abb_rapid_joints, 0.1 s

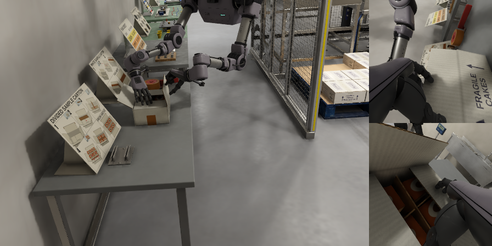R joints 45 -11 46 25 -75 -65, 637 -63 94, -1 -1 -100, 36 93 -1, 96, tips 14 -38 106, 29 132 104, 5 135 104, -19 133 102, -45 123 84. L joints 19 0 92 69 -85 -108, 557 61 172, 54 -51 -67, 35 86 -37, 46, tips 15 -4 125, 24 -87 126, 5 -44 74, -11 -40 66, -27 -37 59. Torso joints 518. Base. Camera 1638 1346 814, -60 -66 -46, -71 70 -7
T_ROB_R: MoveAbsJ [45.0,-11.1,46.4,24.7,-75.5,-64.9], vmax, fine, tool0;
T_ROB_R: g_MoveTo 96.0;
T_ROB_R: Set_thumb [14.3,-37.8,106.4];
T_ROB_R: Set_index [29.0,132.1,104.2];
T_ROB_R: Set_middle [5.0,135.3,103.5];
T_ROB_R: Set_ring [-19.0,133.2,101.8];
T_ROB_R: Set_little [-44.5,123.1,84.3];
T_ROB_L: MoveAbsJ [18.9,0.5,92.2,68.7,-84.7,-108.4], vmax, fine, tool0;
T_ROB_L: g_MoveTo 46.1;
T_ROB_L: Set_thumb [15.4,-4.4,124.8];
T_ROB_L: Set_index [24.2,-87.1,125.5];
T_ROB_L: Set_middle [5.0,-43.7,73.8];
T_ROB_L: Set_ring [-11.3,-40.3,66.0];
T_ROB_L: Set_little [-27.0,-37.2,59.2];
Set_torso [518.3];
Set_base [0.0,0.0,0.0];

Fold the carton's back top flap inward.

T_ROB_R: MoveAbsJ [44.4,-11.0,47.5,24.6,-76.0,-64.6], vmax, fine, tool0;
T_ROB_R: Set_thumb [17.3,-37.8,106.4];
T_ROB_R: Set_index [29.1,130.5,106.1];
T_ROB_R: Set_middle [5.0,130.3,106.5];
T_ROB_R: Set_ring [-18.8,132.7,101.3];
T_ROB_R: Set_little [-44.6,125.2,81.1];
T_ROB_L: MoveAbsJ [25.2,-5.1,83.8,59.0,-85.8,-106.7], vmax, fine, tool0;
T_ROB_L: g_MoveTo 47.0;
T_ROB_L: Set_thumb [15.4,-4.6,124.8];
T_ROB_L: Set_index [24.2,-89.3,125.5];
T_ROB_L: Set_middle [5.0,-43.0,73.3];
T_ROB_L: Set_ring [-11.4,-40.3,65.5];
T_ROB_L: Set_little [-27.2,-37.1,59.3];
Set_base [0.0,0.1,0.0];
